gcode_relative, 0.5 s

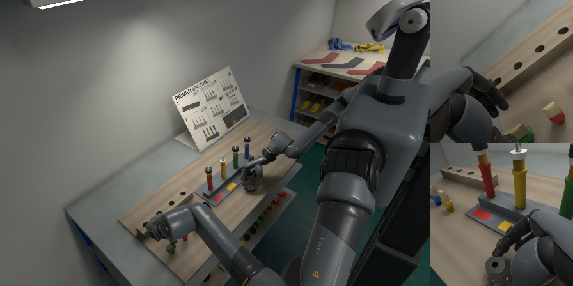R 396 41 33, -28 61 -74, 95 27 -13, 11, tips 17 26 123, 25 62 125, 6 45 63, -14 43 56. L 488 424 94, 1 -1 -100, -100 10 -1, 34, tips 17 -22 123, 26 -72 125, 6 -72 124, -13 -41 66. Camera 38 711 875, 48 -61 -63, -81 -58 -6

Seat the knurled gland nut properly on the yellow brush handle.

T1 G91 G1 X5.2 Y-5.4 Z-4.9 A-0.6 B0.7 C0.2 S0.0
T2 G91 G1 X0.0 Y0.0 Z0.0 A0.0 B0.0 C0.0 S33.3
